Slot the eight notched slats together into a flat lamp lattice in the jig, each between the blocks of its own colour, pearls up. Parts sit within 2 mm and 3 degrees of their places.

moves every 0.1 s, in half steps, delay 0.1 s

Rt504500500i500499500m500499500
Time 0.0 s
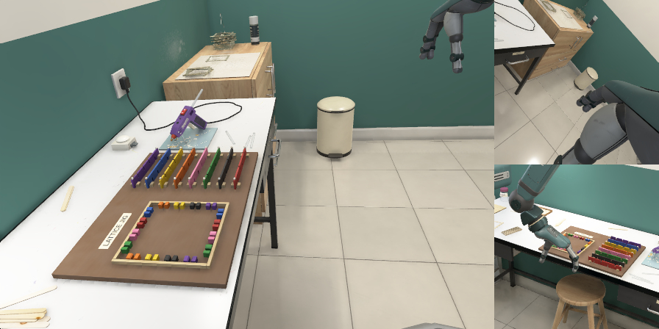C530 R596548428499600500494500600096t515488623i521606624m504606625e599417441

Rt516507501m500485501
Rt516517502i501486503m500483501
Rt513531504i502483504m499486502
Rt508531501i503483503m499483499
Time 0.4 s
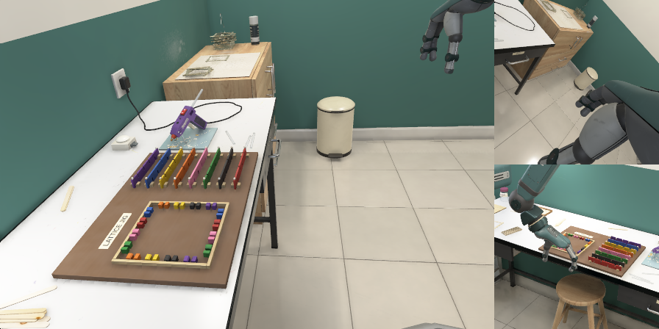C530 R596548428499600500494500600082t529498625i522598626m504592626e599417441

Rt506531498i501483501m500484498
Rt506531494i500483500m501484497
Rt505526493i499483499m501484496
Rt505519494i499483498m501485495
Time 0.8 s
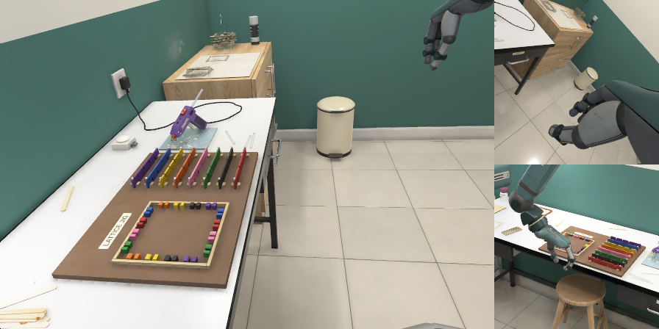C530 R596548428499600500494500600024t537536623i523576628m504574624e599417441

Rt504510495i498484497m501485494
Rt504505497i498484496m501486493
Rt504502498i498485495m500487492
Rt504500499i499489496m500487491
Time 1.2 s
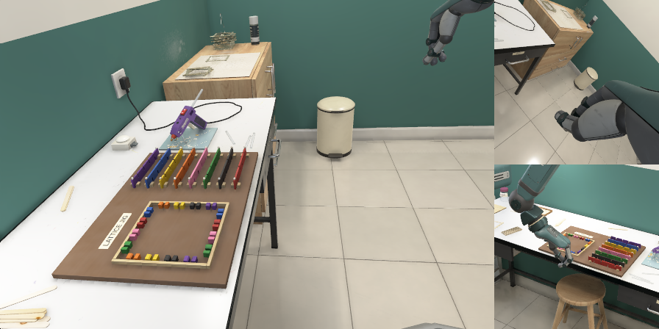C530 R596548428499600500494500600000t543551618i521556624m505555617e599417441

Rt503500499m500488491
Rm500489490 B504500499
Rm500490490 B514500497
Rm500491489 B528500493
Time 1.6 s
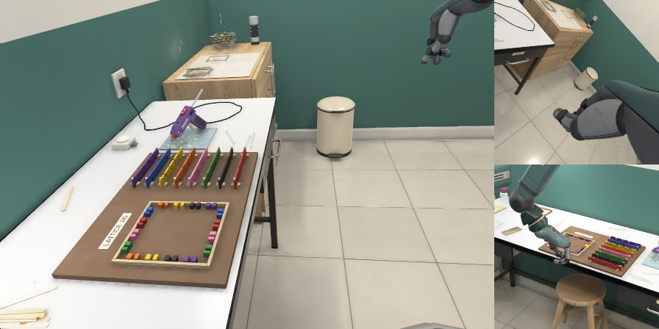C530 R595548428499600500494500600000t546551617i520548621m505542607e598417441

Rm500492489 B541500489
Rm500493488 B550499487
Rm500494488 B556499485
Rm500496490 B560499486
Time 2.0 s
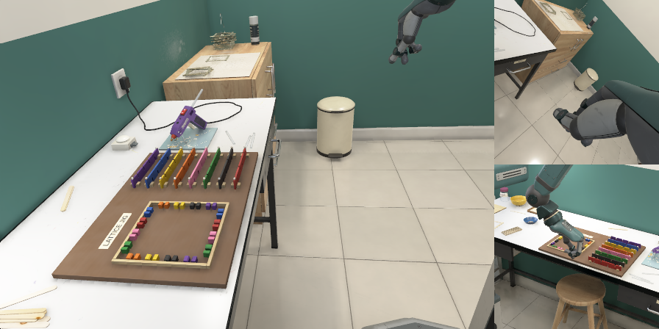C530 R579548435499600500498500600000t546551616i520548621m505531591e585417447

Rm500498492 B560499486
Rm500500494 B556499486
Rm500501495 B549499488
Rm500502495 B539500491
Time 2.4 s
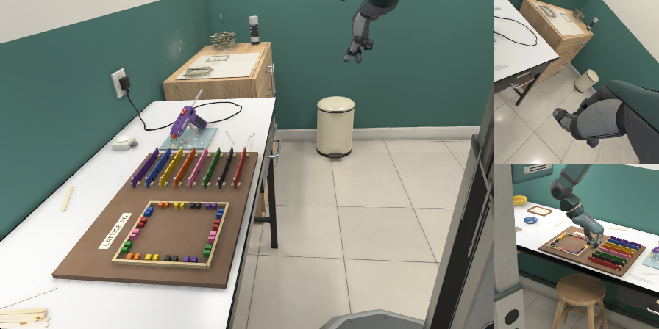C530 R558548445500600500502500600000t546551616i520548621m505528581e565417457

Rm500502496 B527500495
Rm500502496 B513500497
Rm500502496
Rm500502496
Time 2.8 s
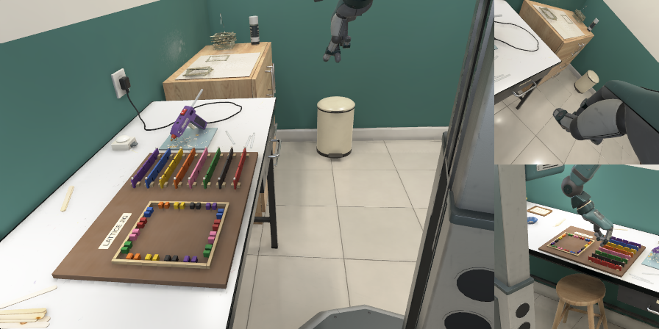C530 R550548450500600500504500600000t546551616i520548621m505531575e555417463

Rm500503496
Rm500503496
Rm500503496
Rm500503496
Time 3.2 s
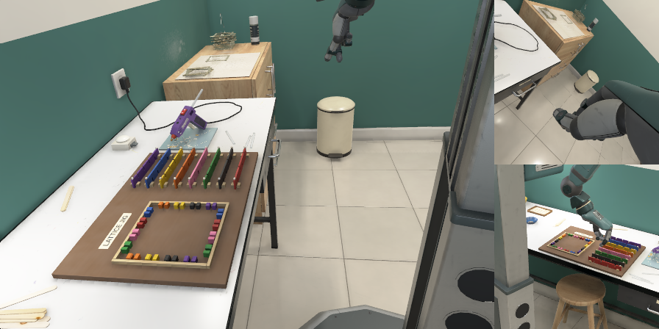C530 R551548449499600500504500600000t546551616i520548621m505534570e555417462

Rm500503497
Rm500503497
Rm500503497
Rm500503498
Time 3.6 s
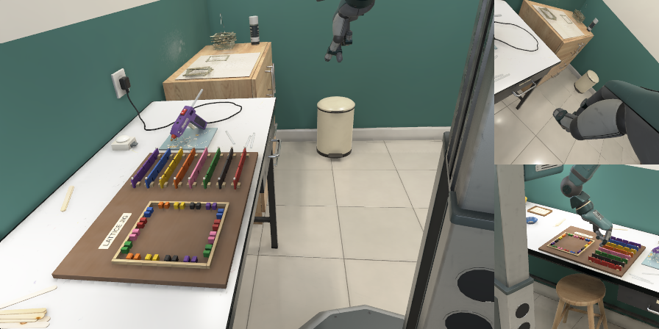C530 R551548449499600500504500600000t546551616i520548621m505538566e555417462

R493500501498500501500
R484500503497498503500
R470502504495496504500
R455502506494494508500
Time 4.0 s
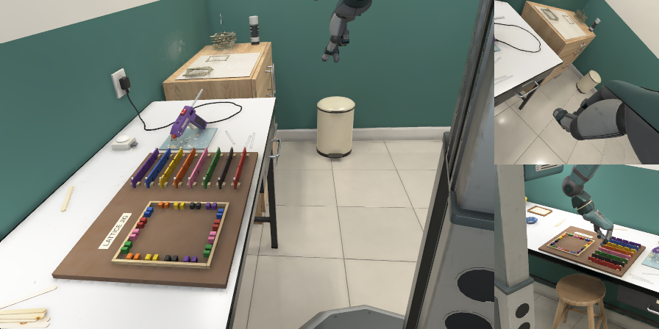C530 R549548450498600498503502600000t546551616i520548621m505540564e554416462

R438502507490494510500
R424502511486492511500
R409504512483492511500
R399504513480492511500
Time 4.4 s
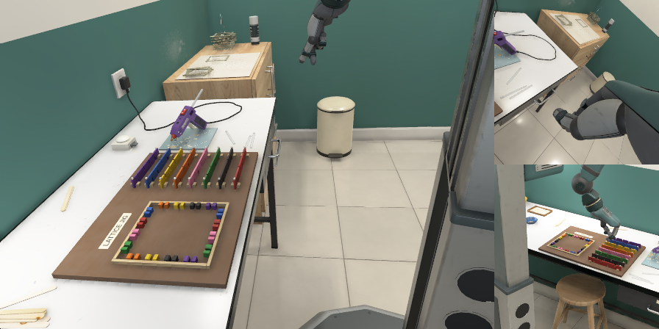C530 R534549451490599490497510599000t546551616i520548621m505540564e540412460

R392504514479496509500
R389504513479498509500
R389506513479500507500
R389506513478502505500
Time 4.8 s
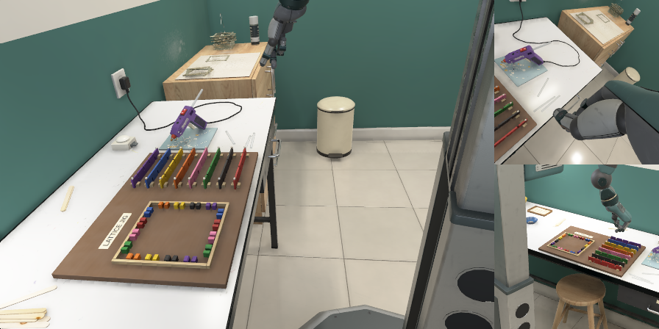C530 R514550454485596476493523597000t546551616i520548621m505540564e522406452

R390504508478506502500
R392504501479508499500
R397506491479510499500
R401506480479514497500
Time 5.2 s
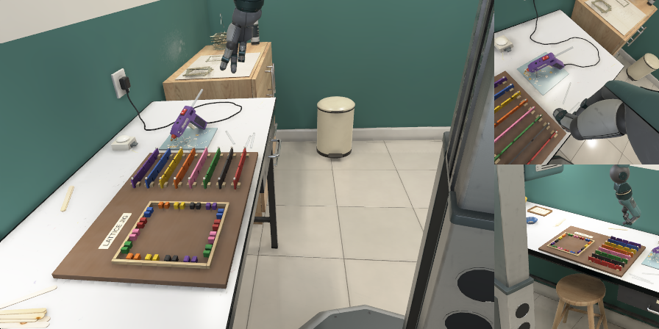C530 R487551455482590460497541591000t546551616i520548621m505540564e509405444

R403506473479516494500
R405506469480516491500
R406508468481518490500
R409508468484518487500
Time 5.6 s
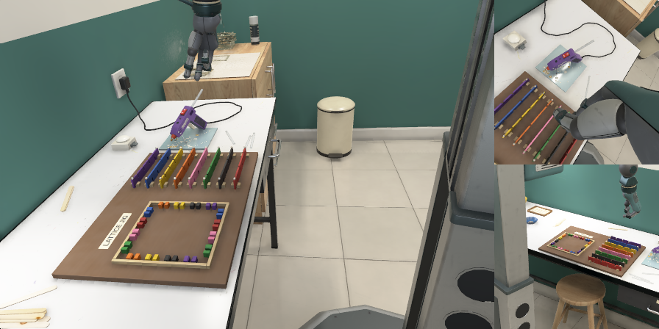C530 R466552449481583448510554583000t546551616i520548621m505540564e497408435

R419506471487518487500
R430504475490516488500
R445502480492512491500
R460502486495508494500
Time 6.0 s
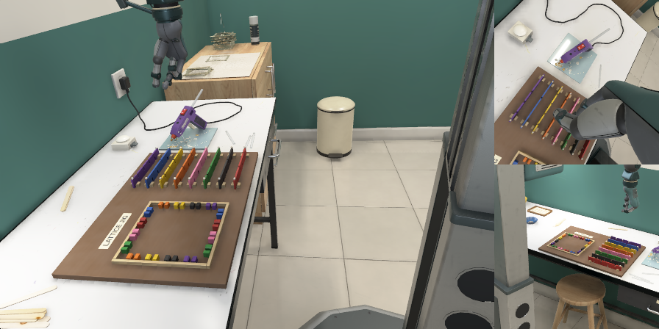C530 R449553443482580443526560576000t546551616i520548621m505540564e488414428

R475502492496506495500
R483500496497504497500
hold
R499500498
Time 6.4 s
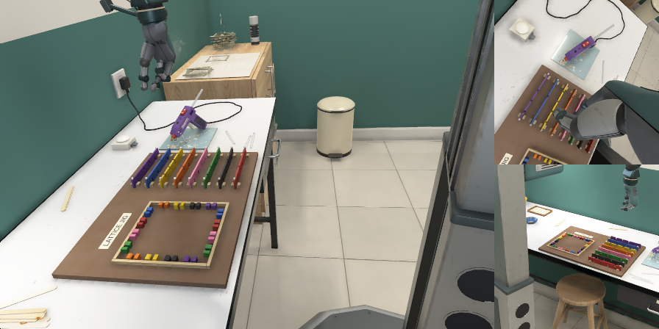C530 R444553441482579442531561573000t546551616i520548621m505540564e484417426

hold
R500500500
hold
R500506500
R500516500e500516500
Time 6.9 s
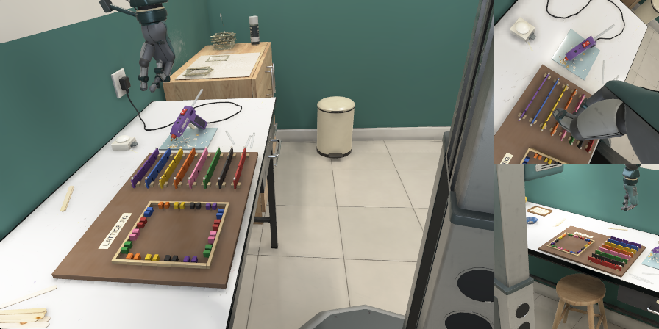C530 R444554441482579442531561573000t546551616i520548621m505540564e484417425

R500528500e500528500
R500538500e500538500
R500548500e498546501
R500546500e498544501
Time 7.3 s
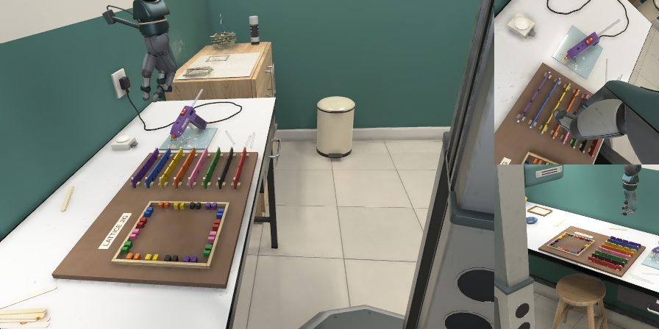C530 R444561441482579442531561573000t546551616i520548621m505540564e484423425

R498536501e500536500
R500534500e500534500
R500534500e500534500
R500534500e500534500
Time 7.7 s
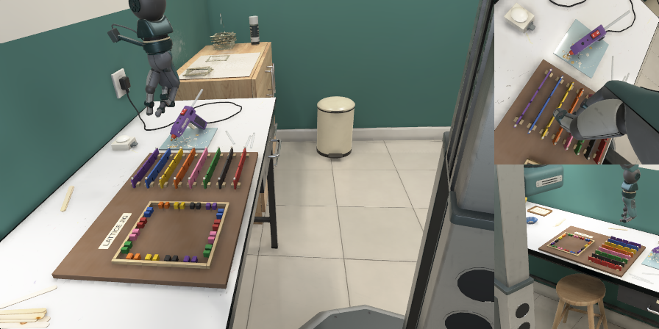C530 R444570441482579442531561573000t546551616i520548621m505540564e484432426

R500534500e502534499
R502538499e502538499
R502542499e500542500
R500540500e500540500
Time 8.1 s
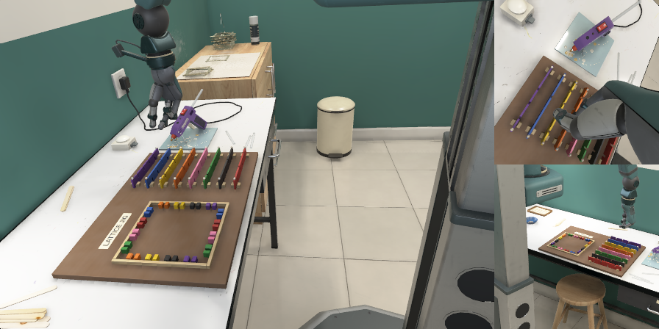C530 R444578441482579442531561573000t546551616i520548621m505540564e484440426

R498538501e500540500
R500540500e500540500
R500538500e500538500
R500528500e502530499
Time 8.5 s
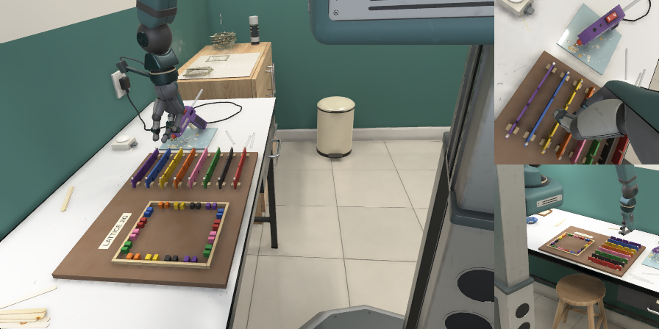C530 R444587441482579442531561573000t546551616i520548621m505540564e484449426

R500514500e503516497
R500504500
hold
hold
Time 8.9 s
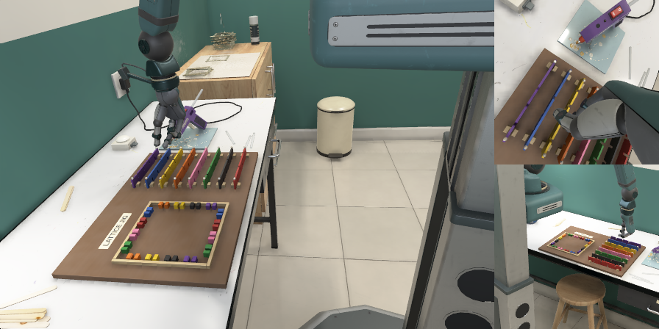C530 R444590441482579442531561573000t546551616i520548621m505540564e484453425

hold
hold
R504508502
R507516502
R508522504
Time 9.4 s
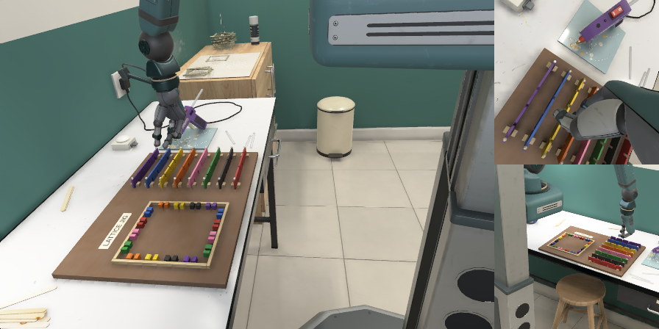C530 R444590441482579442531561573000t546551616i520548621m505540564e484454426

R509526505500502500500
R512534505
R514540504
R507538502501500502500
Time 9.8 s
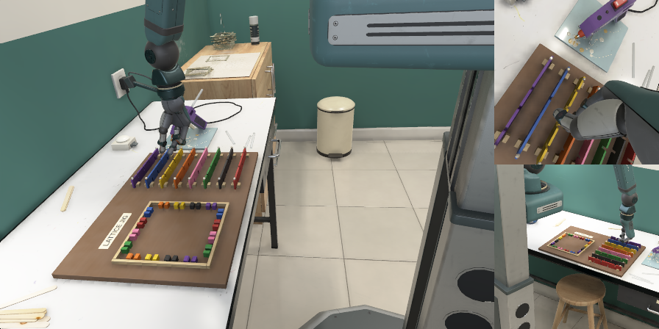C530 R446595442482579442531561573000t546551616i520548621m505540564e484459427

R501532502
R500524500
R496516501
R494510499
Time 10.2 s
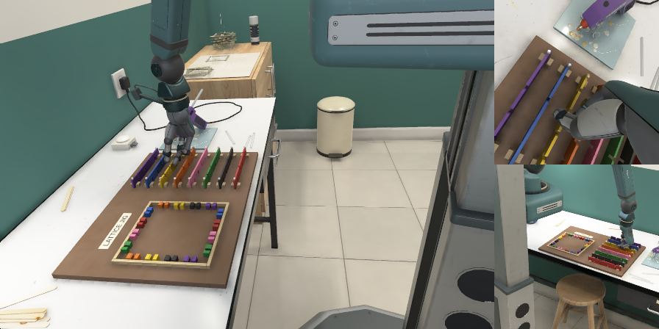C530 R447603442481579442531561573000t546551616i520548621m505540564e483465428

R497506500
R497502500
Rm501500500
hold
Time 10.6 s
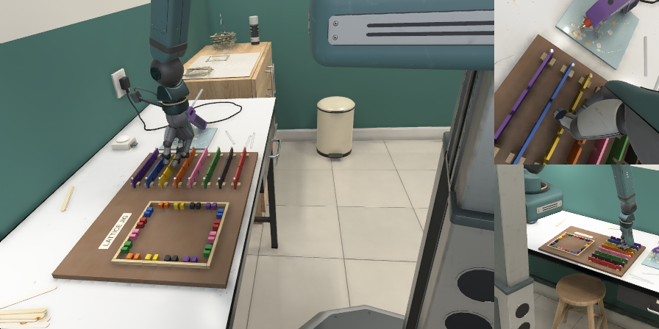C530 R446605442481579442531561573000t546551616i520548621m505540564e483466428

hold
Rt495500501
hold
Rt495500501m499500500
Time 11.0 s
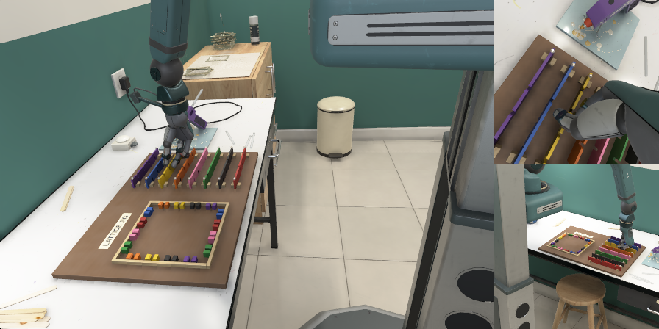C530 R446605442481579442531561573000t546551616i520548621m506540564e483466428

Rt495500501
Rt495500501
Rt495500501i500499500
Rt495500501
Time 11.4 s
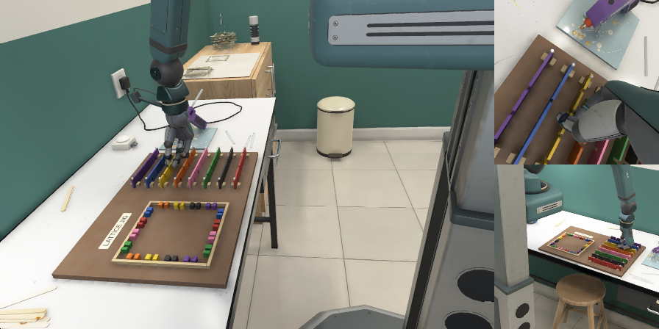C530 R446605442481579442531561573000t539551618i520548621m505540564e483466428

Ri500498500
Rt495502501i500498499
Rt496502500
hold
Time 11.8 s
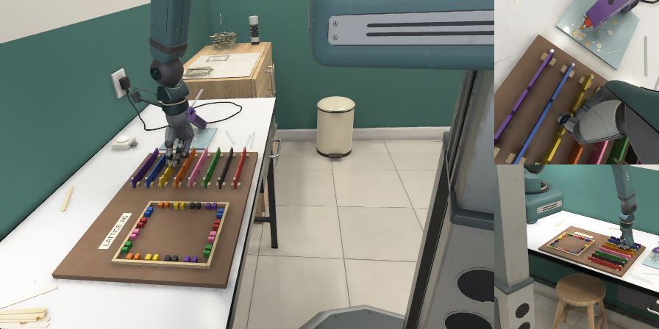C530 R446605442481579442531561573000t537550619i520547622m505540564e483466428

hold
R500494500
R500484500
R500466500
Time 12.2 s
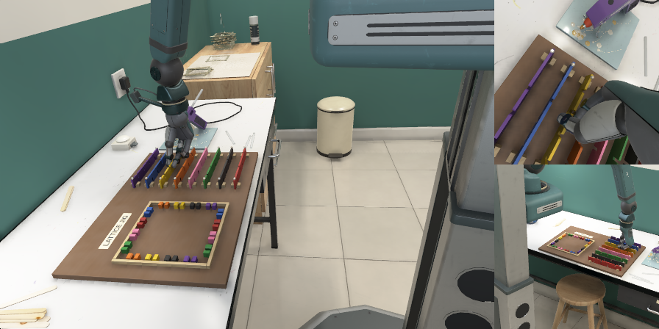C530 R446604442481579442531561573000t537551619i520548622m505540564e483466428

R502454496
R504452476499500498500
R508458452497502497500
R511476429499502496500
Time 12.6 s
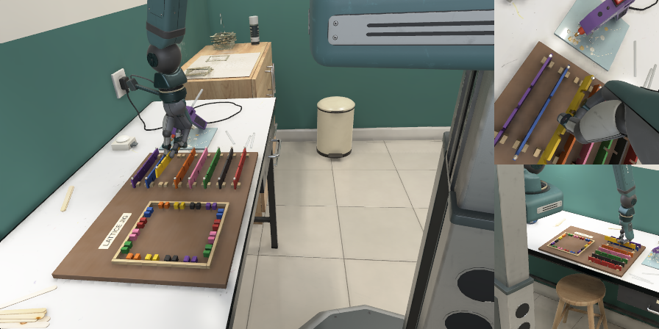C530 R447596440481579442531561573000t537551619i520548622m505540564e484457426

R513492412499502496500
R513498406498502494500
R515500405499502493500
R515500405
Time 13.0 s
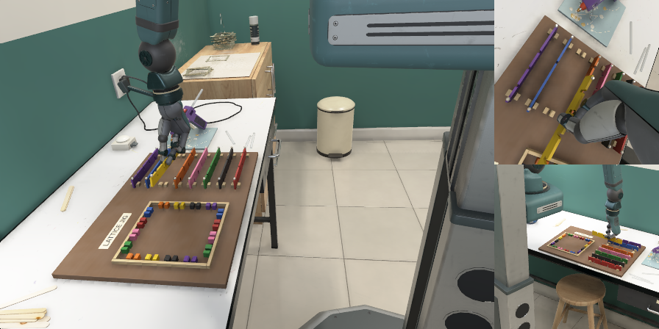C530 R449592422483579442534560572000t537551619i520548622m505540564e480451416

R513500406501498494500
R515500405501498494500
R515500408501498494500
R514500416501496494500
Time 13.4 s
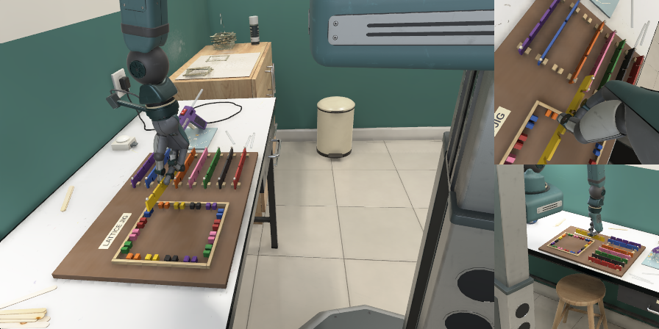C530 R452592401486580442537559572000t537551619i520548622m505540564e476448402

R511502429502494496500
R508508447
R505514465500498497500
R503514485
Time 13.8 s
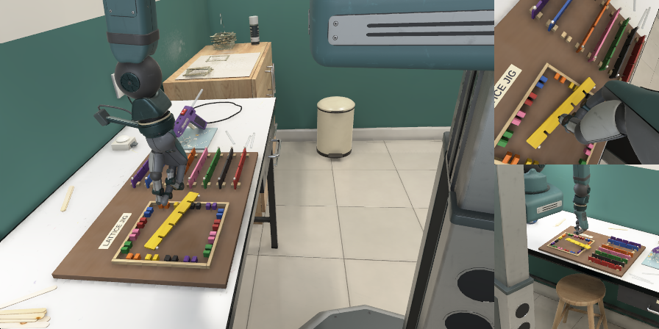C530 R455593384490581442536557574000t534551619i520546621m505540564e473448389

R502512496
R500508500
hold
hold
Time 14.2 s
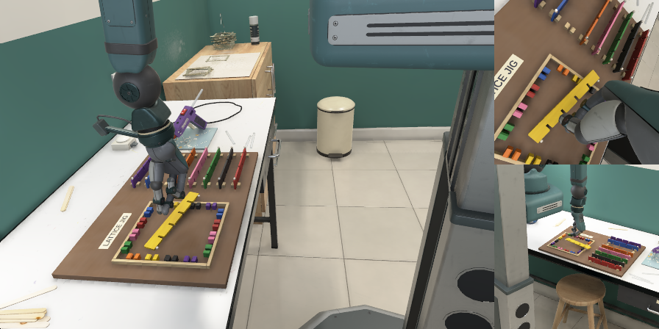C530 R455596382491581443536556574000t534551619i520546621m505540564e472450387

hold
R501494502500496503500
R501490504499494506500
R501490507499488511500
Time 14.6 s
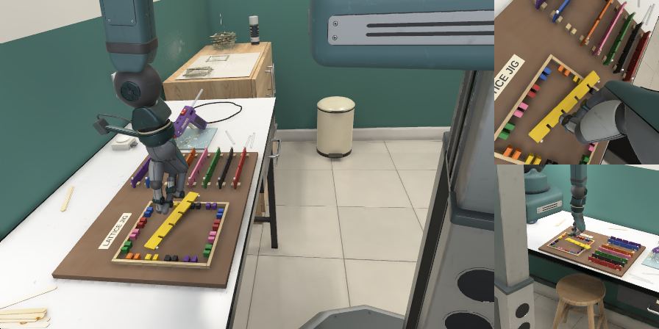C530 R455595382491581442534557575000t534551619i520546621m505540564e472450387

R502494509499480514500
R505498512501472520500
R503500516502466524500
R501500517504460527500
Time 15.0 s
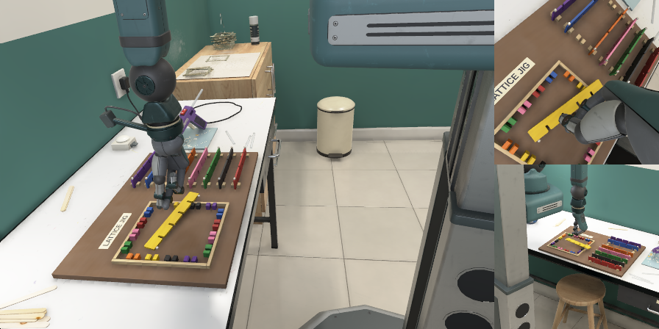C530 R455594383491580441518560578000t534551619i520546621m505540564e473448390

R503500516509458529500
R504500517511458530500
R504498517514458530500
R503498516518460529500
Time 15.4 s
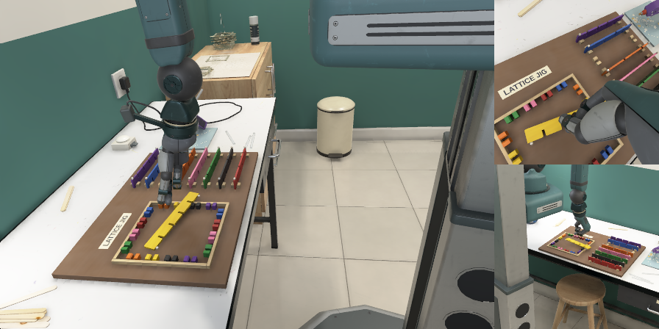C530 R456594388492582444475553581000t534551619i520546621m505540564e474448394

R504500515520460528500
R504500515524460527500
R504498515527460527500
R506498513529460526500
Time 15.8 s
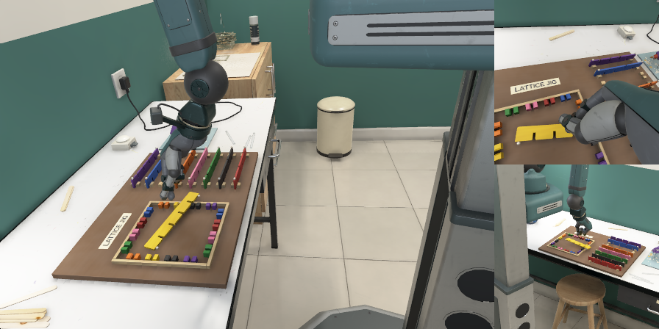C530 R457594392490589455441531575000t534551619i520546621m505540564e473451397

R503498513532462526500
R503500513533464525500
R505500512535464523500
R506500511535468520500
